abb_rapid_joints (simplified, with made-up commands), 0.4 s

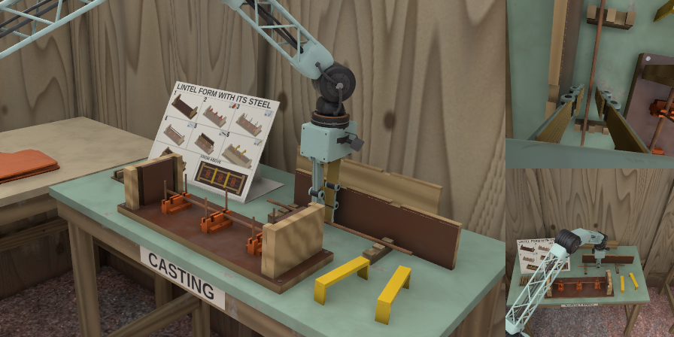R joints 39 56 76 0 49 -129, 761 -598 888, 0 0 -100, -100 0 0, 30. Torso joints 153. Base. Camera -268 -1282 1462, 70 63 -35, 67 -74 2
MoveAbsJ [39.3,56.1,75.5,0.1,48.6,-129.5], v10, fine, tool0;
g_MoveTo 30.1;
Set_torso [152.6];
Set_base [0.0,0.0,0.0];

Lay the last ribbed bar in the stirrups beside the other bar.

MoveAbsJ [39.3,55.9,76.0,0.2,47.9,-129.6], v10, fine, tool0;
g_MoveTo 0.1;
Set_base [0.2,0.0,0.0];
